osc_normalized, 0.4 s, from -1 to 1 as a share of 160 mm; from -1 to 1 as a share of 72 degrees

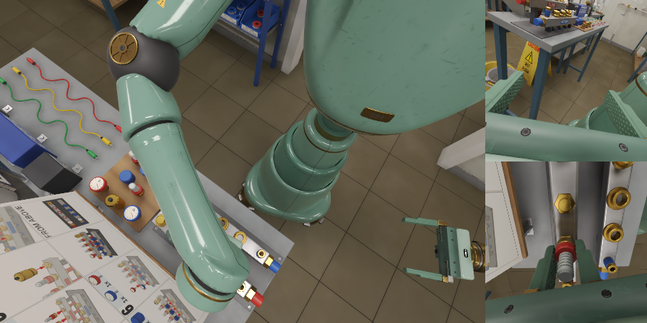R 499 -225 125, 1 0 -100, -98 17 -1, 26. L 327 215 54, 7 -97 -21, -99 -8 6, 110. Base. Camera 484 -210 673, -38 -5 -92, -26 96 6

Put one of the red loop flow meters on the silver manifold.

[0.002, 0.000, -0.001, 0.005, 0.000, -0.707, 1.00, 0.000, 0.000, 0.000, 0.000, 0.000, 0.000, -1.00, 0.000, 0.000, 0.000]
